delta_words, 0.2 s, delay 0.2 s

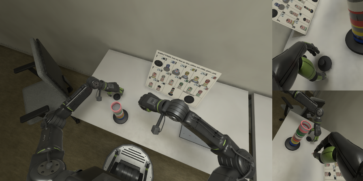R 38 610 194, -10 99 7, -78 -13 62, 0, tips 15 42 124, 17 53 125, 7 45 63, -10 42 56, -22 41 51. L -153 833 369, 0 100 0, -98 0 -21, 65, tips 15 -7 124, 24 -87 125, 6 -86 125, -10 -40 66, -21 -39 59. Base. Camera 877, 0 90 44, 100 0 0

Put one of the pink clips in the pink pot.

R left 99 up 25 away 19 tipaway 1 ccw 17 tipleft 2t501510496i501490497m500500500r500500500l501500500 L right 0 close 1t500501500i500499500m500500500r500500500l500500500 B500500500
